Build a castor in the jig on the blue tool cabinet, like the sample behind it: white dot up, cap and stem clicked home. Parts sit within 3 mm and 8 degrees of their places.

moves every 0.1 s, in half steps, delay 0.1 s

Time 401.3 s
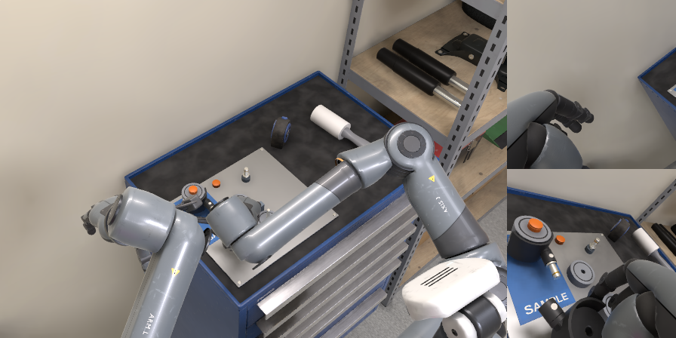C549 R503759424500600500517500599033t515512623i526578625m506544567r487541559e584695433 L457703379500600500567500426096t517513622i529394623m506393625r482393621e466705284

R504494512500438500500t505520497m500500497
R506494513500436500500m500501498r500501499e563500525
R506494513502436501500e567502523
R506494513502436501500e566508520
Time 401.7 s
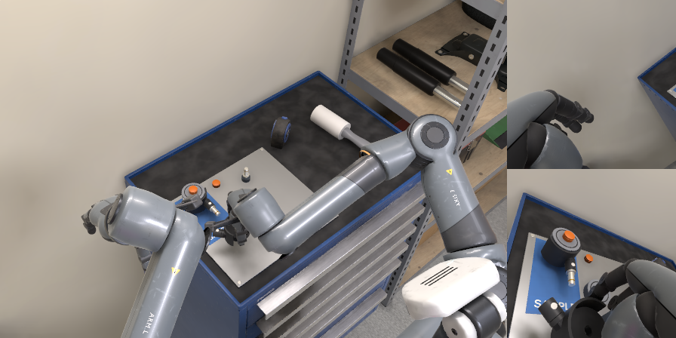C549 R503757428500600500464500593033t516512623i526578625m506545564r487542557e598695438 L457703379500600500567500425096t517513622i529394623m506393625r482393621e466705284

R506494513500438500500e565512517
R504494512500438500500e562512515
R504494512500436500500e558510510
R506494513500436500500
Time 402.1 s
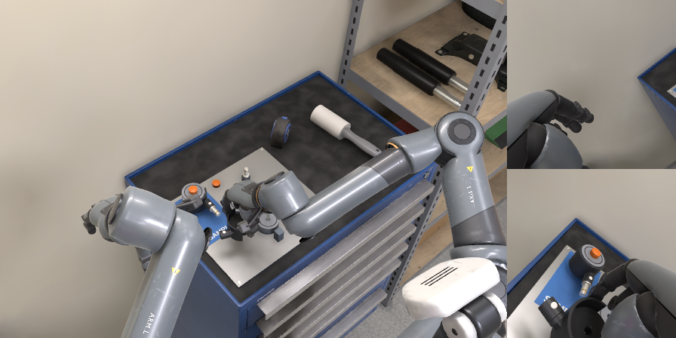C549 R504756430500600500424500565034t517512623i526578625m506545563r487542557e611698441 L457703379500600500567500425096t517513622i529394623m506393625r482393621e466705284

R506492513500438500500
R504494515500438500500
R504494515500436500500
R506494513500436500500
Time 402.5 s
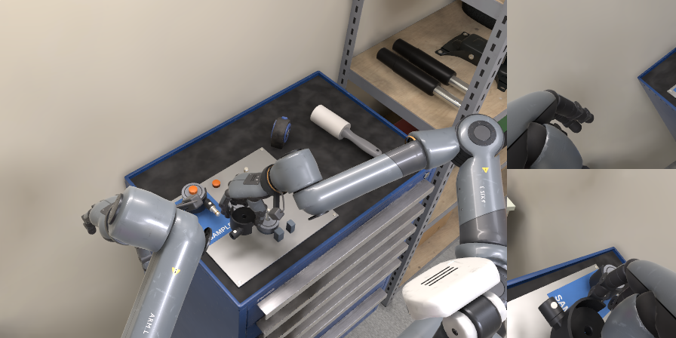C549 R505755433500600500403500523034t517512623i526578625m506545563r487542557e619700442 L457703379500600500567500425096t517513622i529394623m506393625r482393621e466705284

R504492512500436500500
R504494512500436500500
R504494512503436499500
R504494512503436499500e476520508
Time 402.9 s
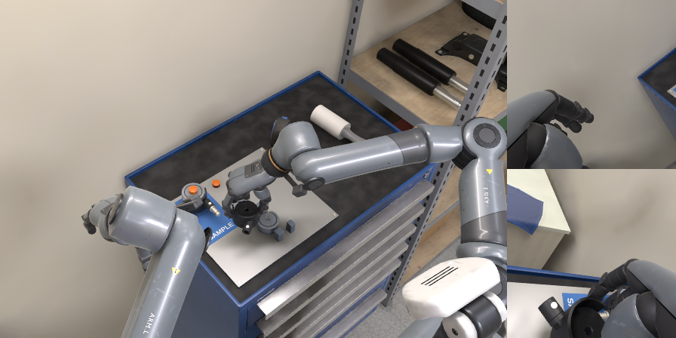C549 R506754436500600500402500481034t517512623i526578625m506545563r487542557e619704444 L457703379500600500567500425096t517513622i529394623m506393625r482393621e466705284

R504496512500436500500e467518507
R504496512500436500500
R505494511501438498500
R505494511501444498500
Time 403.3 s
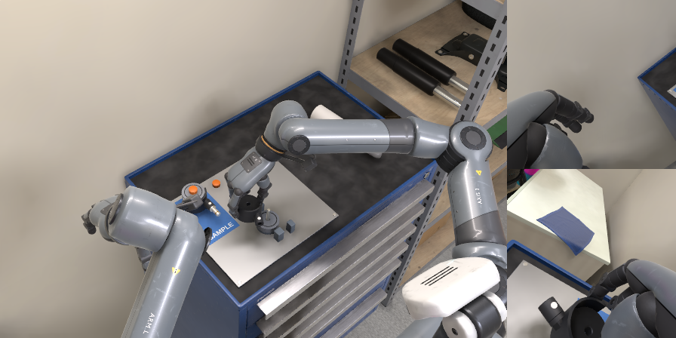C549 R507752439500600500426500433034t517512623i526578625m506545563r487542557e611709445 L457703379500600500567500426096t517513622i529394623m506393625r482393621e466705284

R503496509500452500500
R503496507500460500500
R504498505500470500500
R502498504501482498500
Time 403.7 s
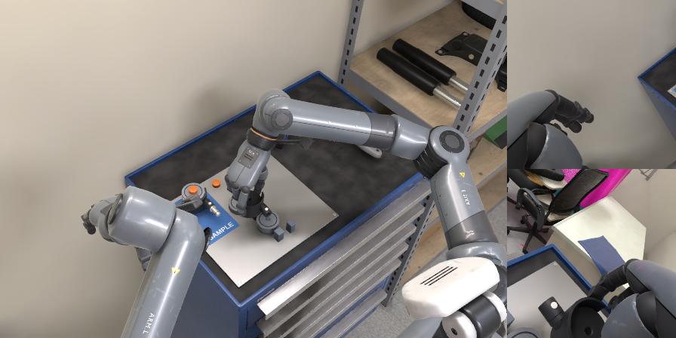C549 R508752440500600500448500414034t517512623i526578625m506545563r487542557e603712445 L457703379500600500567500426096t517513622i529394623m506393625r482393621e466705284

R501498503501490498500
hold
hold
R510500499
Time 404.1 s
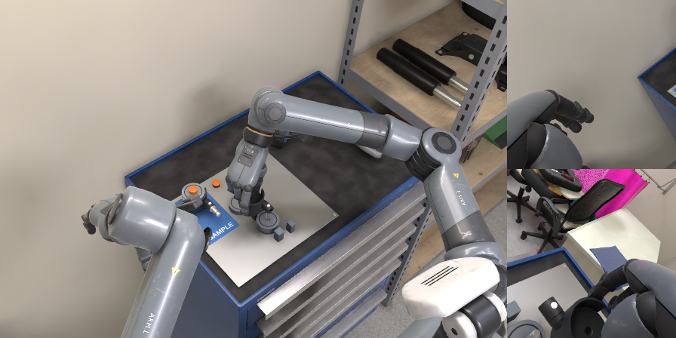C549 R508751441500600500454500411034t517512623i526578625m506545563r487542557e601713444 L457703379500600500567500426096t517513622i529394623m506393625r482393621e466705284

R523500498500502500500e527494503
R534500496e538492504
R538500497500504500500e544492503
R535502497
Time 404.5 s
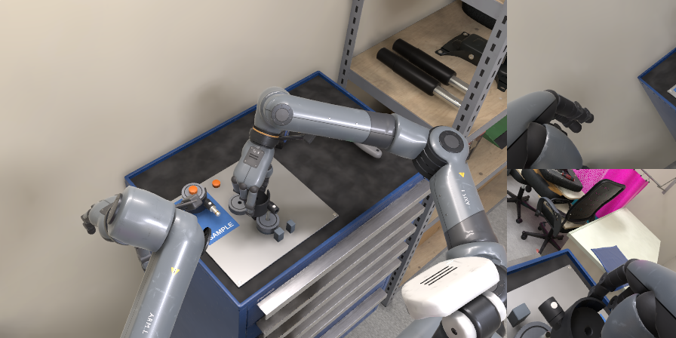C549 R513752440500600500453500412034t517512623i526578625m506545563r487542557e608711445 L457703379500600500567500425096t517513622i529394623m506393625r482393621e466705284

R528502497500502500500
R518502498
R510504499
R504506501
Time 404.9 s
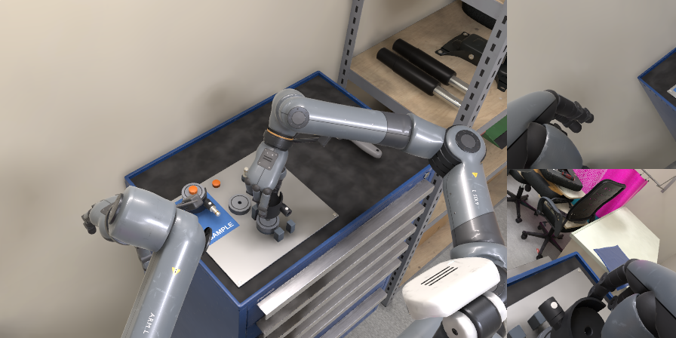C549 R519752440500600500452500412034t517512623i526578625m506545563r487542557e613711445 L457703379500600500567500425096t517513622i529394623m506393625r482393621e466705284

R500506500
R500512500
R500516500
R500518500
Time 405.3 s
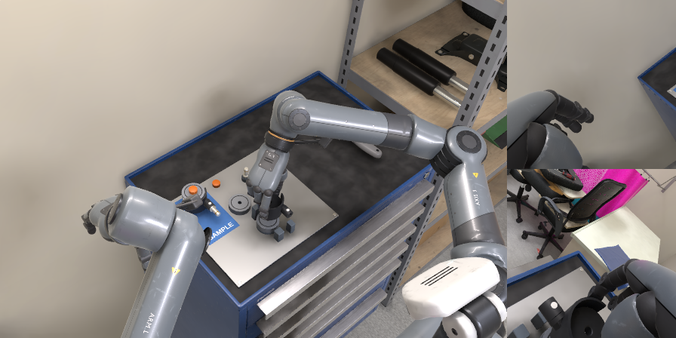C549 R519755440500600500452500412034t517512623i526578625m506545563r487542557e614712446 L457703379500600500567500425096t517513622i529394623m506393625r482393621e466705284

R500516500
R501512498t505521497r500501499
R501508498
R500504500
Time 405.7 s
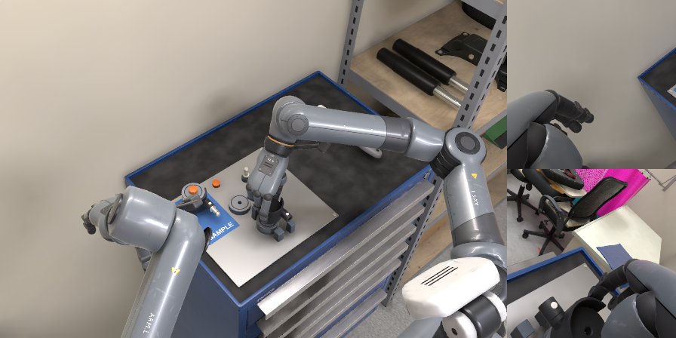C549 R519758440500600500452500412034t518512624i526578625m506545563r486543556e614713446 L457703379500600500567500426096t517513622i529394623m506393625r482393621e466705284

hold
hold
R500510500
R500522500
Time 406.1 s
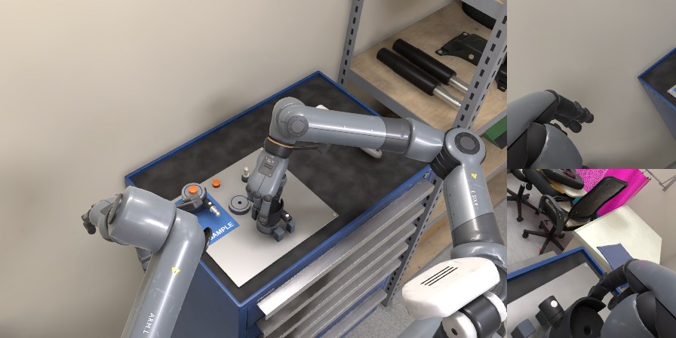C549 R519758440500600500452500412034t518512624i526578625m506545563r486543556e614714446 L457703379500600500567500426096t517513622i529394623m506393625r482393621e466705284

R500532500
R500534500t502521497
R500526500
R500514500
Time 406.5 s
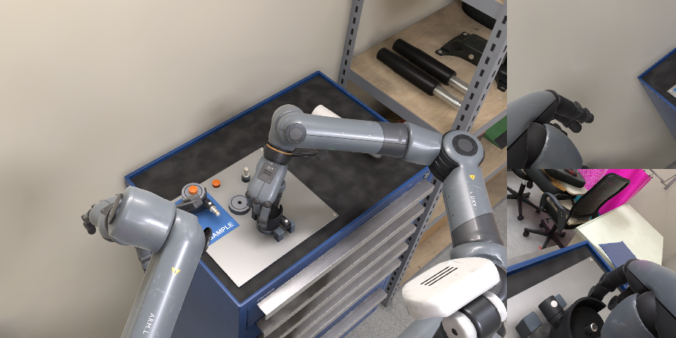C549 R519765440500600500452500412034t518512624i526578625m506545563r486543556e614717446 L457703379500600500567500426096t517513622i529394623m506393625r482393621e466705284

hold
hold
R502500501
hold
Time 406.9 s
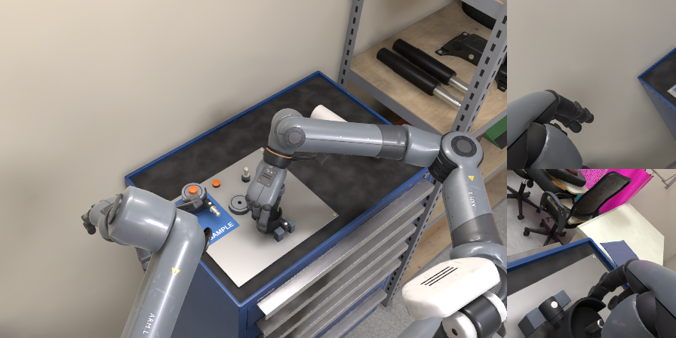C549 R519766440500600500452500412034t517512623i526578625m506545563r486543556e614717447 L457703379500600500567500426096t517513622i529394623m506393625r482393621e466705284

hold
Rt503513499i499486498
Rt501503500i500497500
Rt500499500i500501500
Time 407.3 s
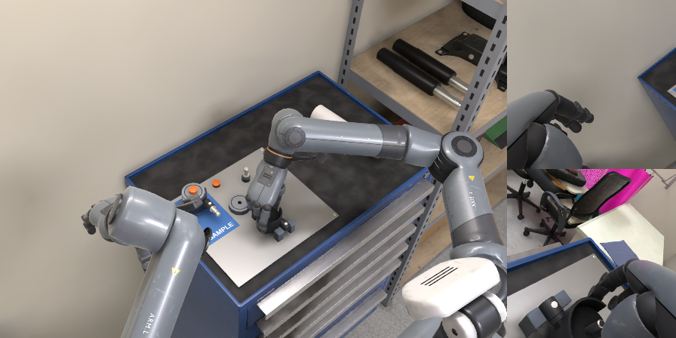C549 R519766440500600500452500412034t517511624i526579625m506545563r486543556e614717447 L457703379500600500567500426096t517513622i529394623m506393625r482393621e466705284

Rt500499500i500501500
Rt500498500i500501500
Rt500498500i500502500
Rt500494500i501507500m500499503r500499503
